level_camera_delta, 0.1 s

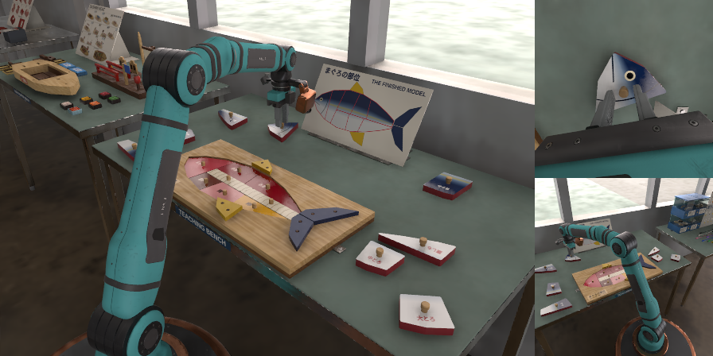R 34 620 1490, 0 100 0, 57 0 82, 32. Base. Camera 663, -1 49 87, 100 3 0

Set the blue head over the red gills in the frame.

R499511500 B500500500
